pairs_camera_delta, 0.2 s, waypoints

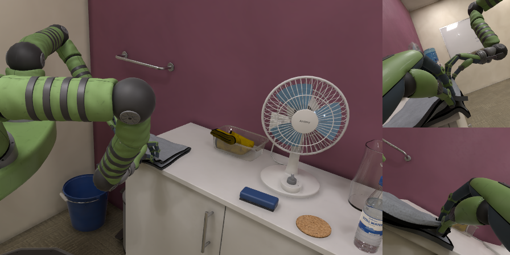R -139 113 1264, 41 28 87, 36 -92 13, 3, tips 16 35 146, 23 52 142, 7 55 143. L -289 48 1395, 34 88 -34, -59 48 65, 0, tips 15 -35 146, 23 -49 143, 6 -51 144. Camera 1429, 7 -92 -38

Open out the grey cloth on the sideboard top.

R: position x=+40 y=-61 z=+27 rotation rx=+0.1 ry=-0.3 rz=+0.0 grip=-3 thumb thumb_x=+1 thumb_y=+20 thumb_z=-2 index index_x=-2 index_y=-10 index_z=-4 middle middle_x=+0 middle_y=-7 middle_z=-3 | L: position x=+30 y=-51 z=+20 rotation rx=-4.5 ry=-1.6 rz=+3.0 grip=-1 thumb thumb_x=+2 thumb_y=-20 thumb_z=-3 index index_x=-3 index_y=+10 index_z=-5 middle middle_x=+0 middle_y=+7 middle_z=-3
